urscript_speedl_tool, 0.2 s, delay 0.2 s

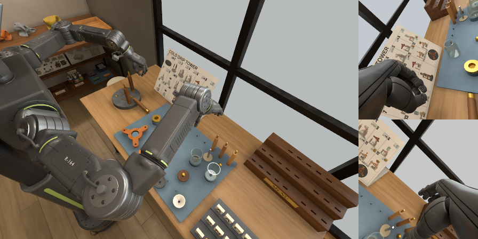R 114 485 396, 0 100 0, 74 0 67, 81, tips 13 -10 103, 18 89 104, 3 90 105, -11 90 102, -24 88 86. L -194 567 764, -1 100 -1, -100 0 3, 0, tips 13 -33 102, 19 -45 104, 5 -47 104, -8 -34 51, -18 -33 46. Base. Camera 820, 2 78 62, 100 -3 0

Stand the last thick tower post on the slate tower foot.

speedl(in_tool([-0.002, 0.000, 0.001, 0.00, 0.00, 0.00]), a=5) # right
rq_move(0) # right
set_thumb([0.000, 0.000, 0.000]) # right
set_index([0.000, 0.000, 0.000]) # right
set_middle([0.000, 0.000, 0.000]) # right
set_ring([0.000, 0.000, 0.000]) # right
set_little([0.000, 0.000, 0.000]) # right
speedl(in_tool([0.001, -0.003, -0.006, 0.00, 0.00, -0.02]), a=5) # left
rq_move(255) # left
set_thumb([0.000, 0.003, 0.000]) # left
set_index([0.001, -0.019, 0.001]) # left
set_middle([0.001, -0.009, 0.002]) # left
set_ring([0.000, 0.000, 0.000]) # left
set_little([0.000, 0.000, 0.000]) # left
set_base([0.000, 0.000, 0.00])
